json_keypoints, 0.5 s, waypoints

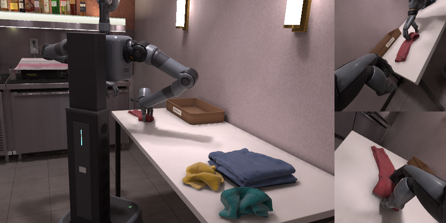R 319 -127 821, 10 3 -99, 95 28 11, 49, tips 17 13 124, 26 78 125, 6 80 125, -15 77 121. L 453 229 904, 6 -19 -98, -28 94 -20, 28, tips 17 -25 124, 26 -69 125, 6 -69 124, -15 -69 121. Base. Camera -1388 -1015 1367, 89 38 -25, 40 -91 4
{"right": {"points": [306.1, -130.6, 940.1, 285.7, -136.2, 817.0, 351.6, -117.0, 824.6], "thumb": [16.7, 13.2, 124.2], "index": [26.4, 78.0, 124.9], "middle": [5.6, 79.6, 124.8], "ring": [-15.3, 77.4, 121.4]}, "left": {"points": [445.7, 251.8, 1021.4, 446.4, 250.9, 899.0, 459.7, 206.1, 908.7], "thumb": [16.8, -24.7, 123.5], "index": [25.5, -68.9, 124.6], "middle": [5.6, -68.9, 124.5], "ring": [-14.6, -69.2, 120.9]}, "base": [0.0, 0.0, 0.000]}

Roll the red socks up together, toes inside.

{"right": {"points": [308.2, -130.5, 940.8, 298.6, -132.8, 818.4, 348.0, -118.5, 825.3], "thumb": [16.7, 21.2, 124.2], "index": [24.9, 67.5, 124.9], "middle": [5.6, 69.2, 124.8], "ring": [-15.0, 67.6, 121.4]}, "left": {"points": [445.8, 251.8, 1021.3, 446.5, 251.0, 898.9, 459.8, 206.1, 908.7], "thumb": [16.9, -24.9, 123.6], "index": [25.1, -68.6, 125.0], "middle": [5.6, -68.7, 124.6], "ring": [-14.2, -68.9, 120.9]}, "base": [0.1, 0.0, 0.001]}
